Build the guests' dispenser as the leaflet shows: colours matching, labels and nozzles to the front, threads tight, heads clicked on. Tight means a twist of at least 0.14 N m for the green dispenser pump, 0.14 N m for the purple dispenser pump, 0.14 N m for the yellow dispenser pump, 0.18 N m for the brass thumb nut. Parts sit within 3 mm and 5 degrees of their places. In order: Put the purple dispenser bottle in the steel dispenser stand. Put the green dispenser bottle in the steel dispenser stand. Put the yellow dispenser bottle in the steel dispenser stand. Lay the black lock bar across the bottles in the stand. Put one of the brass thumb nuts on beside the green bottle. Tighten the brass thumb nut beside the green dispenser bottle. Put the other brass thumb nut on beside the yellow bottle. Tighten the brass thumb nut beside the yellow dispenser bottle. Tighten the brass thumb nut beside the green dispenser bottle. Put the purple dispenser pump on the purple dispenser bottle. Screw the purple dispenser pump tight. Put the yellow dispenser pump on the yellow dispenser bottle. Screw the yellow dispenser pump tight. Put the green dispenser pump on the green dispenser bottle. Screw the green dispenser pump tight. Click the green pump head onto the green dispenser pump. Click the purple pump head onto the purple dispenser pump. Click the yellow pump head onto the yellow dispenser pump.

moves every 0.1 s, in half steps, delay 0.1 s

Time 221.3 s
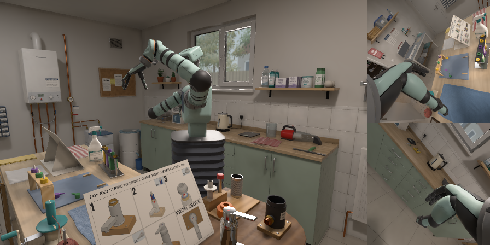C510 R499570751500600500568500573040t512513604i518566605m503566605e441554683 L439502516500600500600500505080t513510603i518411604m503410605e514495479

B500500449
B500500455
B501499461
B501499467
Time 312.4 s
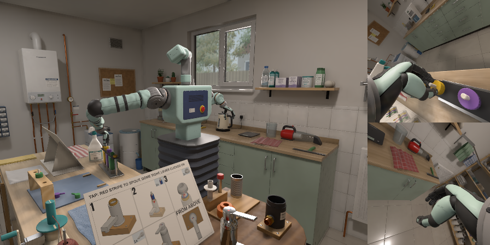C510 R594570705500600500600500499040t512513604i518566605m503566605e504554702 L364600615500600498506498400014t513474604i518447605m504447606e387527530

L504494504502418500500e517552484
L500496500500406502500
L498498500500392504500
L498496502500384504500
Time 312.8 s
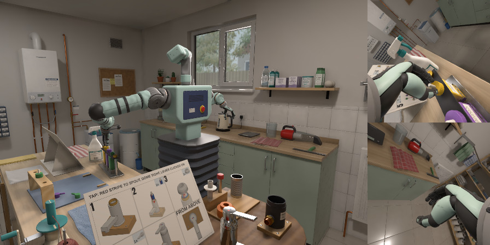C510 R594570705500600500600500499040t512513604i518566605m503566605e504554702 L365600615502600499566498425014t513474604i518447605m504447606e390534527

L498496502498384502500
L500496500496384502500
L502498500496394502500
L502510502496436504500
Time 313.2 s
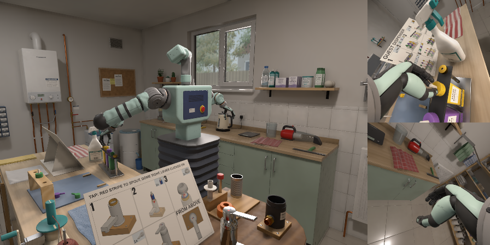C510 R594570705500600500600500499040t512513604i518566605m503566605e504554702 L364599615502600501600498504014t513474604i518447605m504447606e390549541

L502524500496486502500
L502518496498544500500e499484468
L503514494500592498500e495456430
L501514494500612498500t500499500i499502499m500500501e496440418
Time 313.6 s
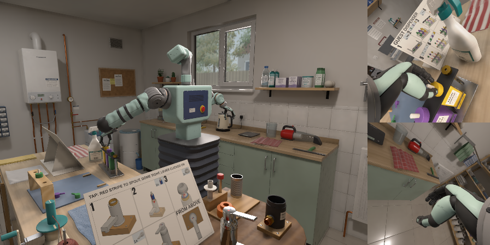C510 R595570705500600500600500499040t512513604i518566605m503566605e504554702 L364601616500600500598500517013t513474604i518447605m504448605e390552545

L501516494500618498500t500495499i499505499m500501500
L502516496500618498500
L501516494500616498500
L499516494500600498500
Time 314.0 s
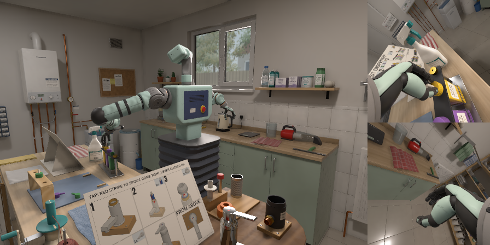C510 R595570704500600500600500499040t512513604i518566605m503566605e504554702 L365601616500600499577500436012t514473604i517446606m503449604e389537530

L497514494500584498500
L495514494500578498500t500494499i500507498m500501500
L491514495500580498500t500495499e497520514
L494514497502584498500i500506498e502548518
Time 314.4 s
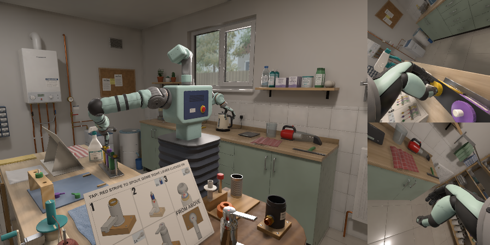C510 R595570705500600500600500499040t512513604i518566605m503566605e504554702 L365602615500600498519498402011t514472603i517446606m504450604e387527530

L498514496504592498500t498497499i500505498m500499500e498556536
L498514496502604498500t498499500i500504499m500498501e492550559
L496514498502612498500e486540584
L496514500502616498500t498497500i500506499m500499501
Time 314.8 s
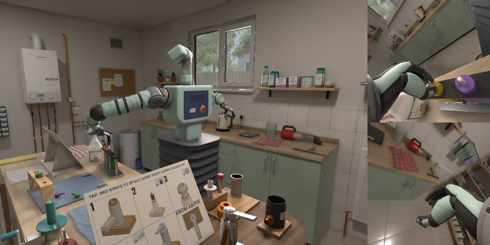C510 R595570704500600500600500499040t512513604i518566605m503566605e504554702 L365602615499600499451499413010t515471603i518446605m504450604e386536538

L498514500500616498500t498496499
L498514500500616498500t498497499
L498512500500600498500t497498499i500505498
L500512500500554500500t497499500
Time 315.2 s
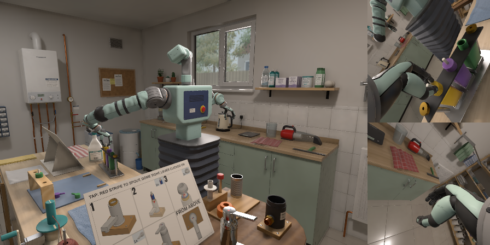C510 R595570705500600500600500499040t512513604i518566605m503566605e504554702 L364602615500600500402500481010t516471603i518446606m504450604e383539559

L500512500500516500500
Lt497497499i500506498
Lt498494499i499508498m500501500
L502506500
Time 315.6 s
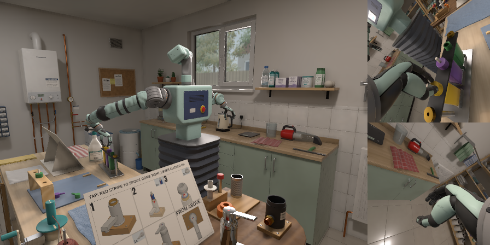C510 R595570705500600500600500499040t512513604i518566605m503566605e504554702 L364602615499600499400499505010t516471603i518446605m504450604e383539565

L502492500t498493498i499509498
L502482500502484498500t498494498i500508498
L502484500502444500500t498498499i500504499
L506492497502412500500t499503502i500498501m500499501
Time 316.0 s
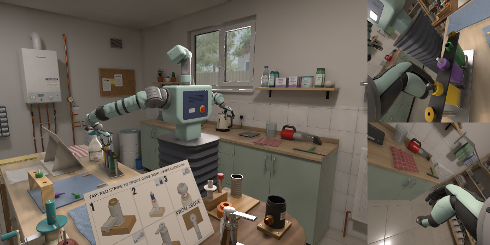C510 R594570705500600500600500499040t512513604i518566605m503566605e504554702 L364600615500600499400500500002t515467602i517453604m504451604e383538563

L506494497502400500500t499504502e506490413
L506494497502396500500
L504496498502396500500t499505501i501496501m500497501
L500496500502398500500
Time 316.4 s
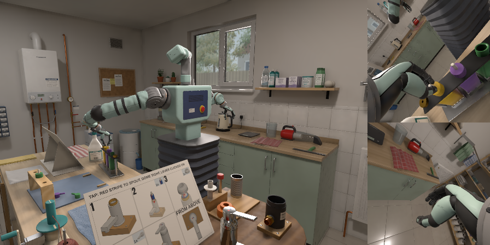C510 R594569704500600500600500499040t512513604i518566605m503566605e505554702 L365600615500600498426499433006t513470604i517451605m504450605e384536544

L500498502502398502500
L502498502502400502500m500499500
L504496502502410502500
L506494501502418500500
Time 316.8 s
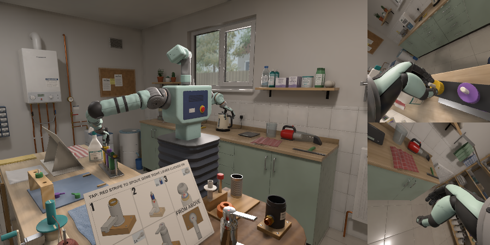C510 R594569705500600500600500499040t512513604i518566605m503566605e504554702 L364600615500600498494498400013t513474604i518448605m504448606e387529530

L506496501502418500500e512524483
L502496502502412502500e519562486
L498504500502428504500
L498518500502464504500
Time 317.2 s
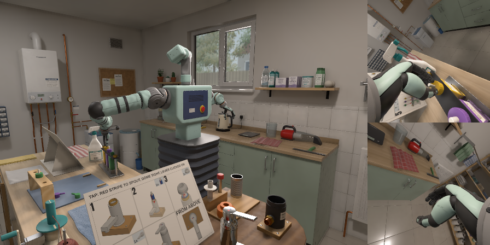C510 R594570705500600500600500499040t512513604i518566605m503566605e504554702 L365600615502600499555498417013t513474604i518448605m504447605e390532527

L500524500500512502500
L504518496498560498500
L503520494496584498500i500497501m500498501
L497522492498586498500m500498501
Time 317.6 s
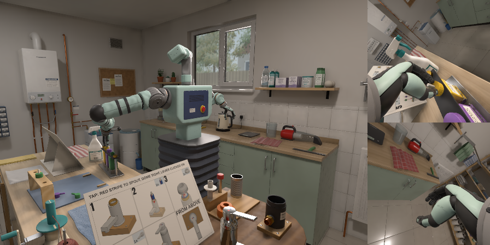C510 R595570705500600500600500499040t512513604i518566605m503566605e504554702 L365602616500600500551500414012t512475604i518450604m504449604e390533527

L495524492498584498500e496520518
L495524492498590498500t501499500i500495502m500497502e503558526
L497526492500600498500i500494502e498560544
L495526494500604498500m500496502
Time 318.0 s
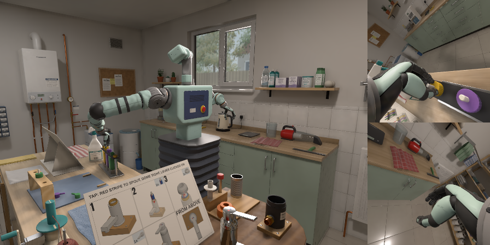C510 R595570705500600500600500499040t512513604i518566605m503566605e504554702 L365602615499600500478499403012t513475605i518450604m504449604e388537534

L496526496498604498500i500493502
L496526496498604498500m499496502
L498526496498606498500t498498500i500494503m499495503
L497526494496606500500t497498500
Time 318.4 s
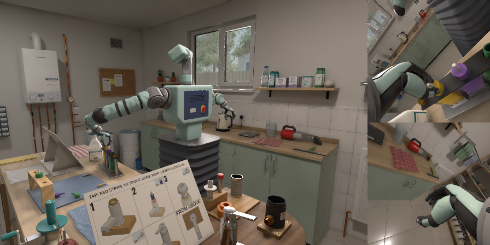C510 R595570705500600500600500499040t512513604i518566605m503566605e504554702 L364602615500600501421501438014t515475605i517447604m504449604e385541547

L497526494496604502500t495498499
L497526494498572500500i501498501m500494503
Lt494498499m500493503
L497526490498508500500i502499500m500492503
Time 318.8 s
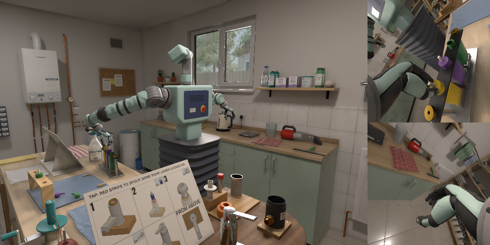C510 R595570705500600500600500499040t512513604i518566605m503566605e504554702 L364602616501600500400501504014t513474604i516445606m503450604e384541566

Li502499500
Li502500500m500491503
L499524490t498501500i503498500m500488503
L501508490t498508500i503492500m500481503
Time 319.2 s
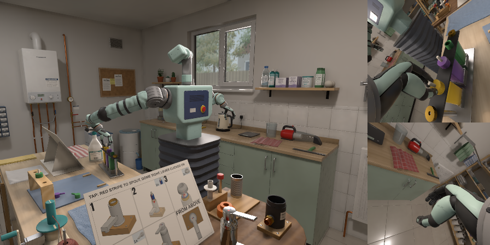C510 R595570705500600500600500499040t512513604i518566605m503566605e504554702 L364602616501600500400501504014t512474604i516445606m503450604e384541566

L501488490498500502500t498515500i504486500m500479503
L501482494500474500500t500516500i502487500m500476502
L504486498502442500500t502508500i499495499m500492499
L506494497502426500500t502502501i498501500m500504499e502498436
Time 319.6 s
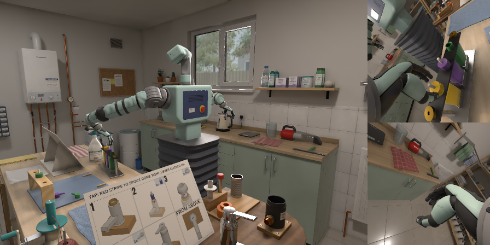C510 R594570705500600500600500499040t512513604i518566605m503566605e504554702 L364601615500600499400500496041t510485604i520433606m503430607e383540562

L506500499502426500500t502499500i498503500m500508499
L504502500502450500500m500507499
L502500500502480500500t501499500
L500506502
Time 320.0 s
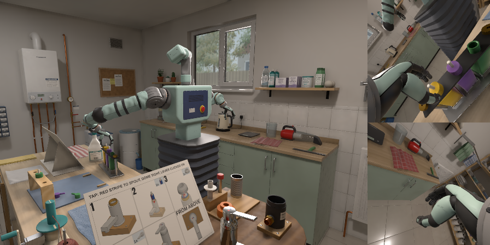C510 R595570704500600500600500499040t512513604i518566605m503566605e505554702 L365601615500600499414499450040t512487604i518434605m503433605e384540550

L500518504
L502520502
L502514500
L504508500
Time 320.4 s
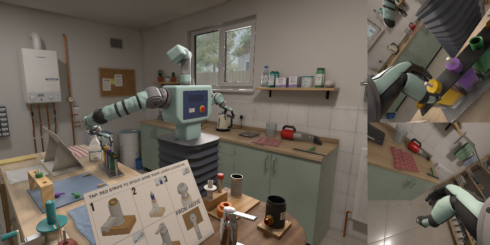C510 R594570705500600500600500499040t512513604i518566605m503566605e504554702 L364604615500600499415500448039t513487605i518435605m503435605e385542550

hold
hold
hold
hold
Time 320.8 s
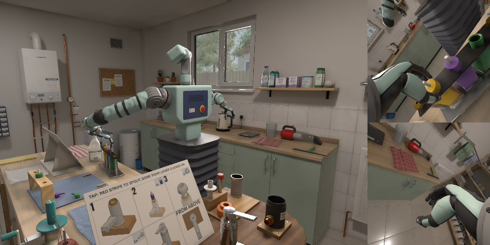C510 R594570705500600500600500499040t512513604i518566605m503566605e504554702 L364606615500600500415500448039t513487605i518435605m503435605e385542551

hold
hold
L502498498
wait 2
L502496498t500499500i500502500m500501501
L500494500t500495500i500505500m500504501
Li500505500m500505500
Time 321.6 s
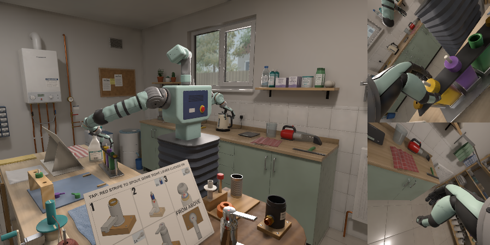C510 R594570705500600500600500499040t512513604i518566605m503566605e504554702 L364606615500600500415500448038t513486605i518436606m503435605e385542551

Lt500495500i500506500m500506500
Lt500495500i500506500m500506500
Li500506500m500505500
Lt500501500i500500499m500506500
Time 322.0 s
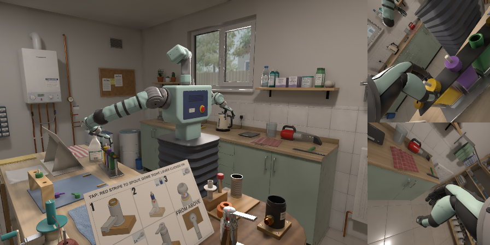C510 R594570705500600500600500499040t512513604i518566605m503566605e504554702 L364606615500600500415500448027t513482605i518441606m503442606e385542551

L502496498500504500500t500493499i500505499m500502499
L502496498500522500500t502481495i499512497m500505498
L502498500500542500500t503470490i499519494m500507496
L502498500500550500500t502477493i499515495m500507497
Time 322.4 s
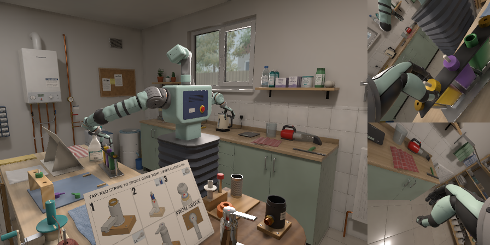C510 R594570705500600500600500499040t512513604i518566605m503566605e504554702 L364605615500600500409500459025t514481605i518442606m503444605e385542553

L502496500500552500500t500476492i499518494m501508497
L504496500500552500500t498474490i499520493m501508497
L504496498500548502500t496471489i500522492m501508497
L504496496500530502500t494470488i501523492m501509497
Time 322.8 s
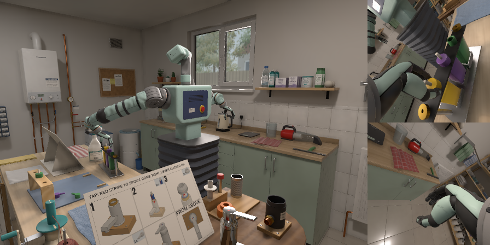C510 R594570705500600500600500499040t512513604i518566605m503566605e504554702 L364606616501600500400501496023t520479604i516442605m503446605e384543563

Lt493470488
L502496496498504500500t492470488
hold
L502498496500500500500
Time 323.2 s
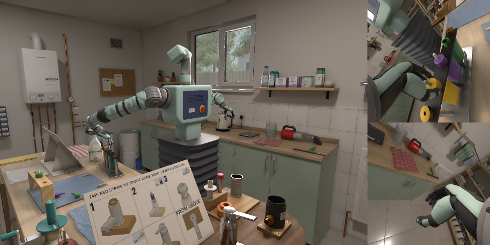C510 R594570705500600500600500499040t512513604i518566605m503566605e505554702 L364605616500600500400500505022t518479604i521443606m503446605e385542566

Lt495477492i497517494m501507497
Lt498492498i499506499m501502499
Lt501500500i500499500m500499500
Lt500501500i501499500
L504496496t500502500i500498500m500498500
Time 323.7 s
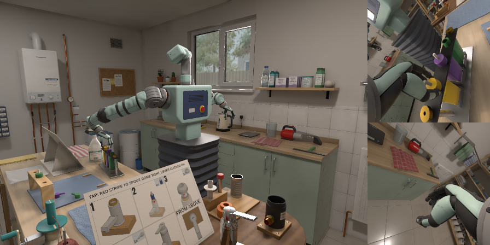C510 R594570705500600500600500499040t512513604i518566605m503566605e505554702 L364605616500600500400500505024t518480605i520441606m502445605e385542566

Lt499502500i500498500m500498500
L502498498t499504500i500495500m500493500
Lt496509500i499492500m501488500
Lt496507500i498494500m501490500
